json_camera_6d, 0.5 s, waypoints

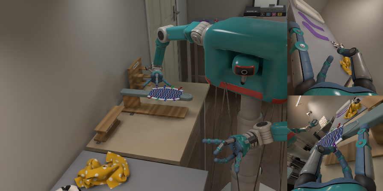R 81 -61 1901, -2 58 -82, 2 82 58, 0, tips 0 -7 121, 80 0 121, 0 7 121, -80 0 121. L 261 216 1109, -89 36 -28, -19 -85 -49, 18, tips 0 16 123, 95 0 110, 0 -16 123, -96 0 109. Base. Camera 988, -10 -87 -48
{"right": {"position": [0.081, -0.061, 1.901], "rotation": [-0.999, 0.004, 0.033, 0.023, 0.816, 0.578], "gripper": 0.000, "thumb": [0.000, -0.007, 0.121], "index": [0.080, 0.000, 0.121], "middle": [0.000, 0.007, 0.121], "ring": [-0.080, 0.000, 0.121]}, "left": {"position": [0.261, 0.216, 1.109], "rotation": [0.410, 0.390, -0.824, -0.186, -0.849, -0.495], "gripper": 0.018, "thumb": [0.000, 0.016, 0.123], "index": [0.095, 0.000, 0.110], "middle": [0.000, -0.016, 0.123], "ring": [-0.096, 0.000, 0.109]}, "base": [0.000, 0.000, 0.000]}

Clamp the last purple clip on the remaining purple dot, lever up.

{"right": {"position": [0.081, -0.056, 1.892], "rotation": [-0.999, 0.007, 0.045, 0.032, 0.815, 0.579], "gripper": 0.000, "thumb": [0.000, 0.016, 0.103], "index": [0.084, 0.000, 0.118], "middle": [0.000, -0.022, 0.098], "ring": [-0.084, 0.000, 0.118]}, "left": {"position": [0.262, 0.216, 1.109], "rotation": [0.411, 0.389, -0.825, -0.184, -0.850, -0.493], "gripper": 0.018, "thumb": [0.000, 0.016, 0.123], "index": [0.097, 0.000, 0.108], "middle": [0.000, -0.016, 0.123], "ring": [-0.096, 0.000, 0.108]}, "base": [0.000, 0.000, 0.001]}
